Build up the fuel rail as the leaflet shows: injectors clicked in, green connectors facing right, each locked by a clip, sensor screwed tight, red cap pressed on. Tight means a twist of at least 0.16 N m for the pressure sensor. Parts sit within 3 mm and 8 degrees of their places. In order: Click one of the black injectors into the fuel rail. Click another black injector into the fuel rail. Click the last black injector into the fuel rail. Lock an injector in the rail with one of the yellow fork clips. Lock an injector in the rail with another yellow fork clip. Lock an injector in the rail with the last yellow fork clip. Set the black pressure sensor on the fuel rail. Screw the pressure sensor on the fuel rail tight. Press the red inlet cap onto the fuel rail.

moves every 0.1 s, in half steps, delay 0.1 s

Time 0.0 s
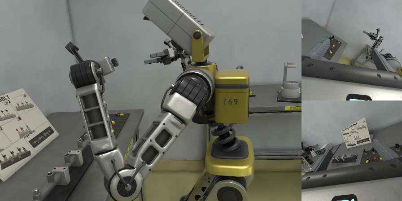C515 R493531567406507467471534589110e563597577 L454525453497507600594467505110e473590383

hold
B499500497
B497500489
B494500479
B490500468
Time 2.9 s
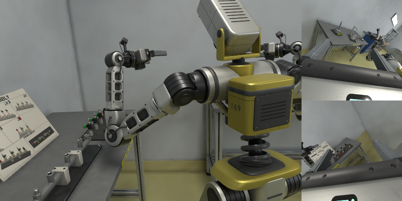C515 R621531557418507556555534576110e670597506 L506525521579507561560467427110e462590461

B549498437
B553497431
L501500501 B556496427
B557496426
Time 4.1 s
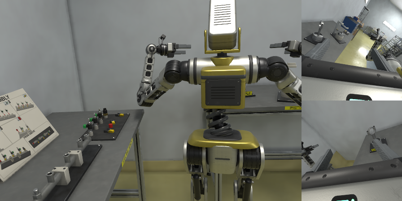C515 R672532577460507591587535535110e686597508 L555525609599507509511467406110e486590583

R497500500 L497500497 B503500498
B500500507
B500500514
B502500520
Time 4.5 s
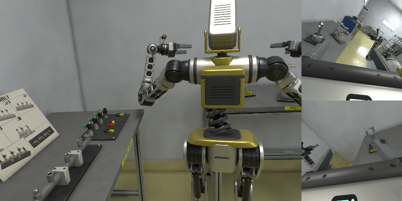C515 R672531579460507591587534535110e686597509 L555525610599507510511467406110e488590586

B503500527
R500500503 L499500501 B504500533
B505500539
B505500545
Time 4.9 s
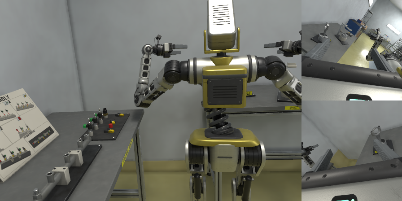C515 R666532589452507587583534543110e687597519 L547525609598507518520467408110e482590580

B505500550
L499500499 B506501555
B506501560
R499500501 B506500565
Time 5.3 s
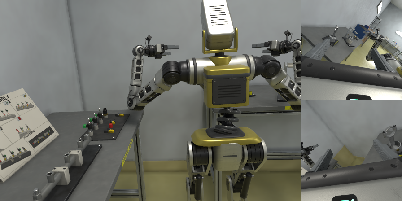C515 R653532605439507579575534556110e685597538 L532525606594507534534467412110e473590567

B507500569
B507501572
R499500501 B508501575
L499500499 B508500578
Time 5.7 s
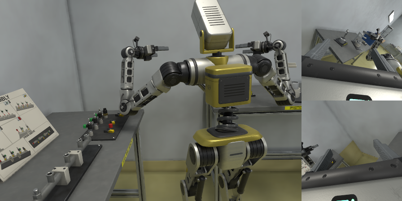C515 R631532622423507564562534571110e678597563 L513525597584507553552467421110e464590547

B508500580
L500500500 B508501581
B508501582
B508501583
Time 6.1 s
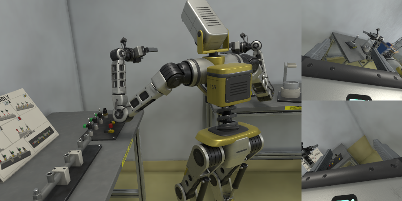C515 R603531636410507543542534584110e663597590 L494525583568507573570467437110e460590523

B508501583
B508500582
B508500581
B508501579
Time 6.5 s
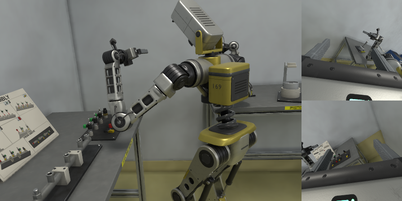C515 R571531643402507518519534592110e640597614 L480525563548507588584467457110e462590497

B508501577
B507500574
B507500571
B507500567
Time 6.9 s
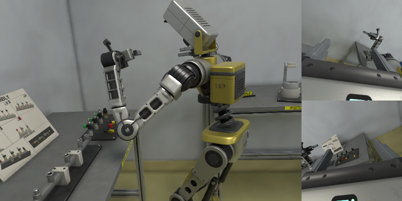C515 R541531641400507495497534594110e615597630 L471525543526507596592467478110e469590473

B507501563
B506501559
B505500554
L501500501 B504500548
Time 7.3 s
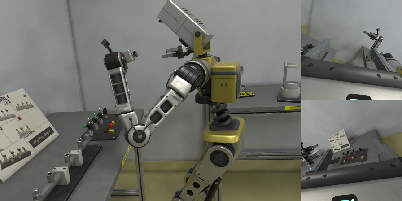C515 R518531635403507476480534592110e591597638 L468525525507507600594467496110e479590456

B504500543
B504500537
R503500500 B503500531
B503500524
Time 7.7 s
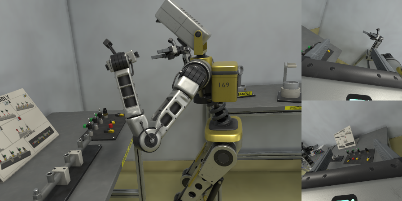C515 R503531629407507464468534588110e575597641 L467525513494507600594467508110e488590445

B502500518
L499500501 B501500511
R501500501 B500500505
hold
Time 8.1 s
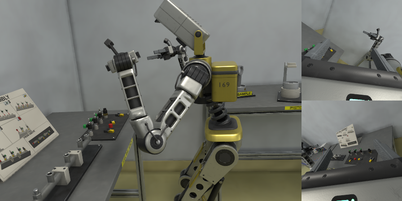C515 R498531626409507459464534587110e568597641 L468525509490507599594467512110e493590441

hold
hold
L488496513493486501460
L475492530484472503460
L467500545481468503460
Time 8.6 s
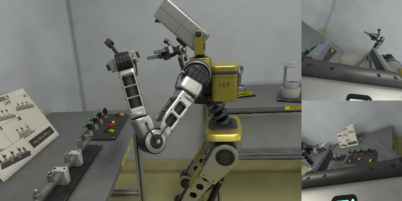C515 R498531626409507459464534587110e568597641 L467525510485509599593468517090e492588440

L461514553482466500468
L458528561482466500500e473458500
L458536564483466499500e465466518
L459542565485466498500e460472533
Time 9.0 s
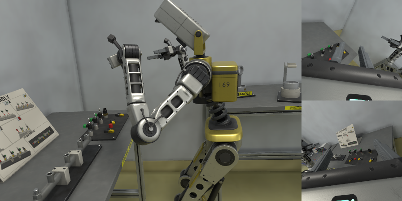C515 R498531626409507459464534587110e567597641 L458528521462523589586473544038e487577436

L461548564483466496500e454480551
L462554563483466496500e455488567
L464558561483466496500e458494577
L467560559485466495500
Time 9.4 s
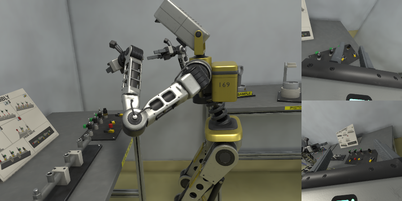C515 R498531626409507459464534587110e567597641 L449538535441535573571478567038e478572447

L468562558485464492500
L470564556486464491500
L472566556488466492500e480482574
L473568554488466492500e478460560
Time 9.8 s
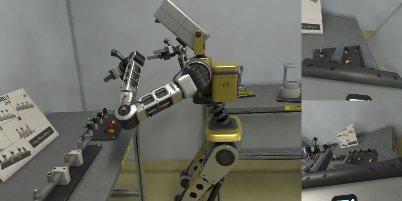C515 R498531626409507459464534587110e567597641 L441552548427546551549483585038e471572465

L473570551489466491500e479450558
L474572552489466488500e484450570
L474572552489466488500e490452576
L476572551491464490500e498460582
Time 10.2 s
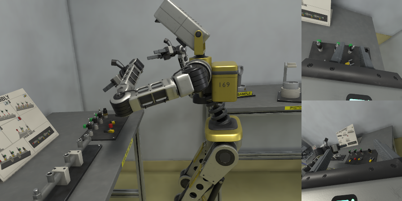C515 R498531626409507459464534587110e567597641 L436566558421553530528488595038e466563479

L476574548492464488500e506462588
L476576548494466490500e514466592
L475574544495466488500e522470595
L477566534497466487500e529480587
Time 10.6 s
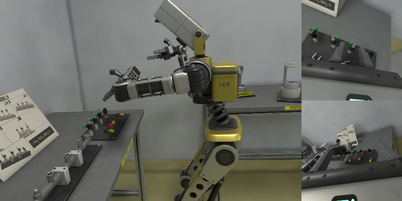C515 R498531626409507459464534587110e567597641 L430582569421561504500494600038e467554498

L481556524498464489500e536496580
L485546513498464489500
L490536504498468489500
L496522498501482492500
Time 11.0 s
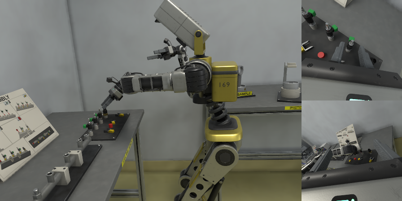C515 R498531626409507459464534587110e567597641 L424596576429567478469498595038e474553517

L500508500502494496500
L501502501
hold
L501502501
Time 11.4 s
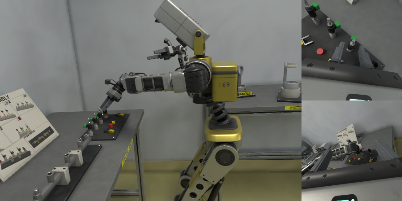C515 R498531626409507459464534587110e567597641 L423599575434569472460500592038e477554521

hold
L495512497
L483532493499498499500
L478542490
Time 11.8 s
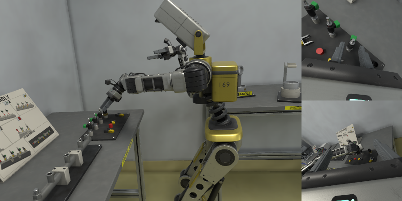C515 R498531626409507459464534587110e567597641 L423600575434569472461500592038e477554521

L481534493
L488522495
hold
L500502500
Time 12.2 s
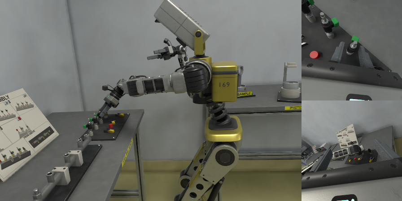C515 R498531626409507459464534587110e567597641 L419607574435570471459501591038e479558522

L500500500500500500462
hold
hold
hold
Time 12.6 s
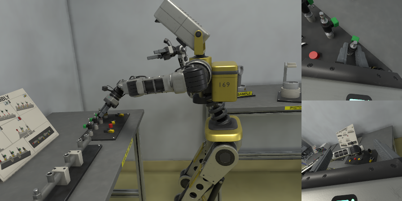C515 R498531626409507459464534587110e567597641 L419607574435570471460500591021e479558522

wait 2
L500472500
L500444500500502500500
L498426494501510499500
L495422486502520496500
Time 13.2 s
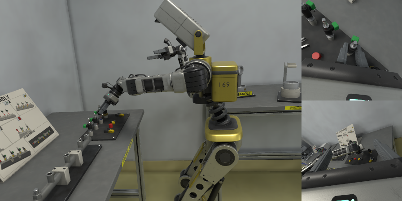C515 R498531626409507459464534587110e567597641 L419601574434570471460500592020e477555521

L491432468502528493500
L490446450502534493500
L488460436500538494500
L489470427500538494500
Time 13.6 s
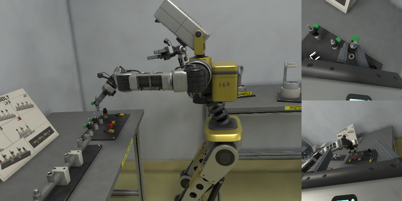C515 R498531626409507459464534587110e567597641 L418587567433573486480500598020e468547504

L489478424500538494500
L491484423500538494500
L491488423499536496500
L492490422499536496500
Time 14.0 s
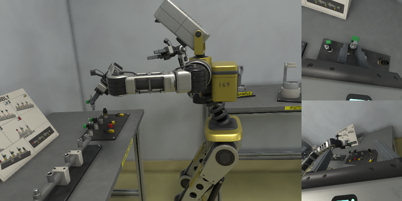C515 R498531626409507459464534587110e567597641 L416581551434575506509500600020e464545476

L495494422499538496500
L495494422499538499500
L495494422500538500500
L496496420499538499500
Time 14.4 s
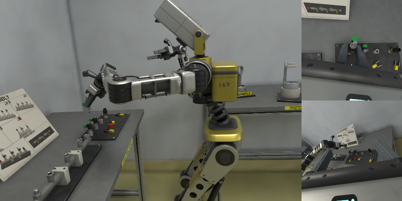C515 R498531626409507459464534587110e567597641 L414579533440577524537500593020e470546452

L498496419500538500500
L499498421500538500500
L499498421500538500500
L502500421501538501500
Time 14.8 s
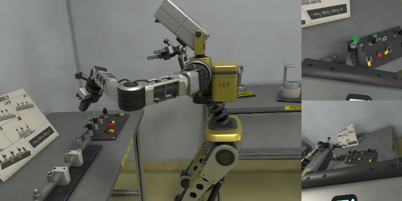C515 R498531626409507459464534587110e567597641 L414578515450577540562500578020e481547433

L504500419501538501500
L504500419501538501500
L505502421503540503500
L506504422503540503500
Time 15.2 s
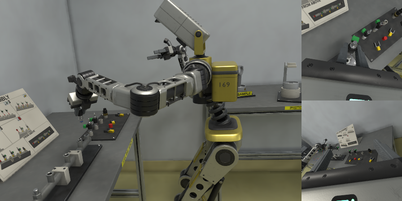C515 R498531626409507459464534587110e567597641 L415578498463576554582499557020e491548423

L508506424504538502500
L510510430504538502500
L509514444505538503500
L508518458507538502500
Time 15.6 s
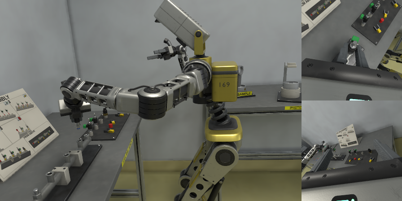C515 R498531626409507459464534587110e567597641 L417580481479573565595499531020e495549419

L507526475506532500500
L506528489503524500500
L504518496501514501500
hold
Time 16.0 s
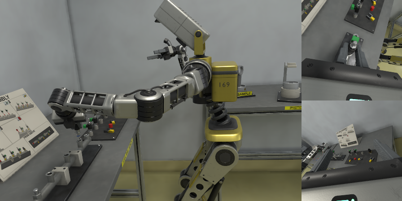C515 R498531626409507459464534587110e567597641 L419584474494570571600499509020e492552422

hold
hold
L500506500
L500514500
L500520500
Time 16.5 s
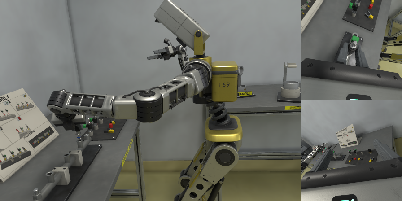C515 R498531626409507459464534587110e567597641 L419586474496570572600500505020e492552422

L500520500499500501500
L500522500
L500522500e501498499
L500522500
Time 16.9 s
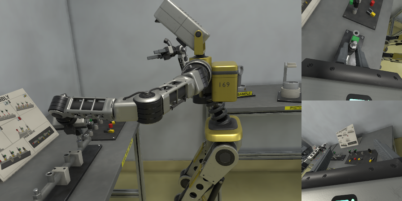C515 R498531626409507459464534587110e567597641 L419591474496570571600501505020e492553422

L500520500
L500524500
L500530500
L500532500
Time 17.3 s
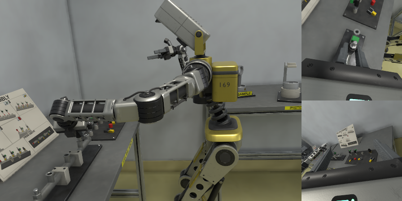C515 R499531626409507459464534587110e567597641 L419592474495569572600501506020e492553422

hold
hold
L500516500
L500504500496500498518
L500500500
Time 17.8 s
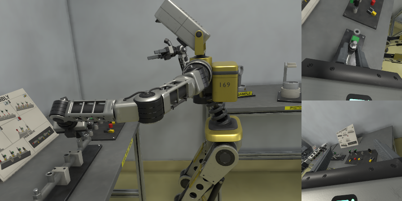C515 R499532626409507459464534587110e567597641 L419593474496569572600501506020e492553422

hold
hold
L500496500
L499480490500496500500
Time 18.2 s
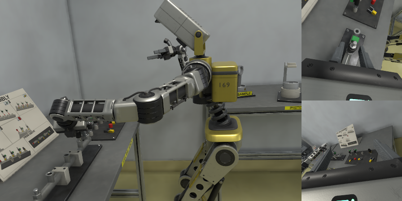C515 R498531626409507459464534587110e567597642 L419593474496570571600500506038e492553422

L500462484500490500500
L501458504500480500500
L502462533500470500500
L504472555501464501500
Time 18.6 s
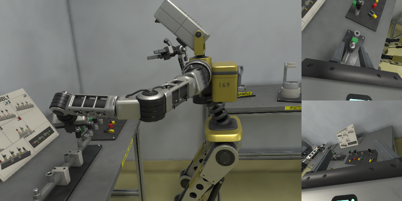C515 R498531626409507459464534587110e567597641 L419586473490570571599500514038e495551420

L506482567503464500496
L507492571503464500500
L505498573501464501500
L505500573503464500500
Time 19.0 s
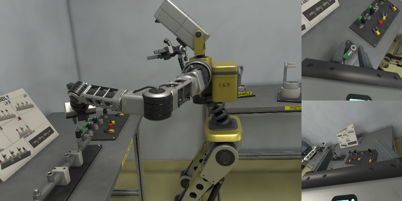C515 R498531626409507459464534587110e567597641 L420582485473570567593500537034e499549417

L507502571503464500500
L507504571503464500500
L507506571503462500500
L507508571503462503500e457504536
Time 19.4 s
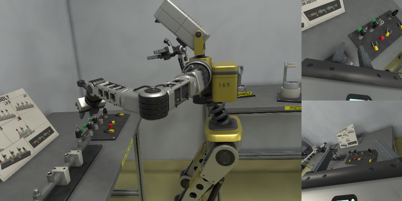C515 R498531626409507459464534587110e567597641 L421582503454568556577500563034e496550419

L507508568503464503500e449504548
L506508567503464503500
L506508567503462503500
L506508567503462503500
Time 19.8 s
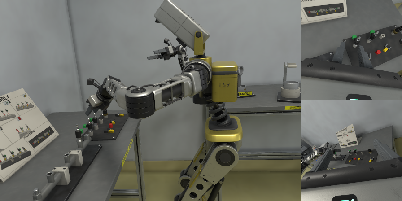C515 R498532626409507459464534587110e567597641 L423584519439567542557501582034e485551429

L506508567504462504500
L506512567502464506500
L506512567501464504500
L506512567501464504500
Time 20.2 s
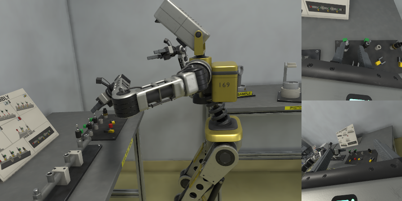C515 R498531626409507459464534587110e567597642 L424586534427564524532501595034e472556449

L506512567501464504500e474506616
L503514561501464504500e483490614
L498514552500464506500e491476604
L495516539500464506500e498476595
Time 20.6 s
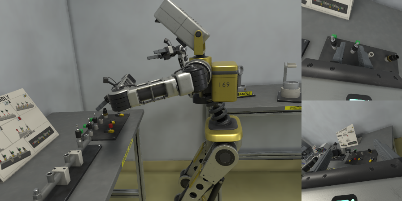C515 R498531626409507459464534587110e567597641 L425589548421561504505500600034e465558474

L491516526500466506500e505482584
L488516513500466506500e508486570
L487516503500468506500e511492557
L493510498500480503500e507494532
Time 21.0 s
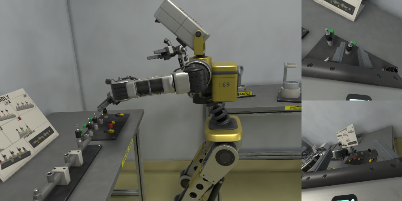C515 R498531626409507459464534587110e567597641 L423593555420557481477501597034e466553493

L499504499
hold
hold
L486516496500498500500e500496503
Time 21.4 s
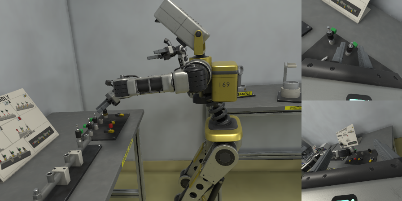C515 R498531626409507459464534587110e567597641 L422594554422556474469500595034e467553497

L474530491500496503500e501494507
L474532491e501492510
L481524493500498500500e501490507
L489512496e501494501
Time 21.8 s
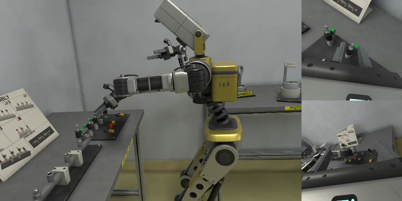C515 R498531626409507459464534587110e567597641 L417599553421555472467500594034e467551498

L496504498e500500500
Le499500499
hold
hold
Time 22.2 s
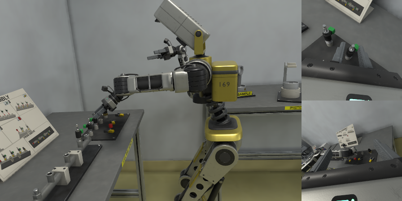C515 R498532626409507459464534587110e567597641 L416601552422556472466500594034e467551499

L500498500500500500466
hold
hold
hold
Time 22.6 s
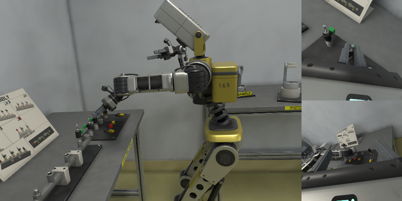C515 R498531626409507459464534587110e567597642 L416600552422556472466500594014e467551499

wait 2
L500472500
L500444500501502499500
L498422486501508499500
L496418469500516500500
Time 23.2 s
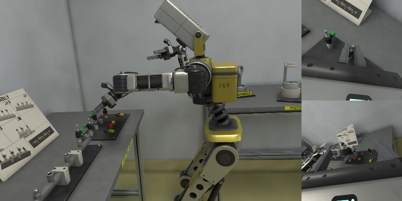C515 R498531626409507459464534587110e567597642 L416594552422556472467500594014e466547498

L491426444500524500500
L491438423500528500500
L490450410500530500500
L490458407499530499500
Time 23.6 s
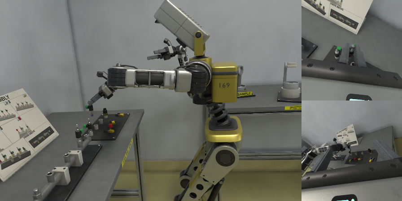C515 R498531626409507459464534587110e567597642 L415578541418556486483500599014e465537477

L490464404499530499500e539482359
L489470403501530499500e552490363
L491474402501530499500
L492478400500530500500
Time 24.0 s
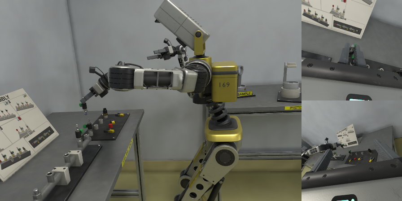C515 R498531626409507459464534587110e567597641 L413571523418557503504500600014e473534446

L491480399500530500500
L492482397500530500500
L495488398499530499500
L495490398497530500500
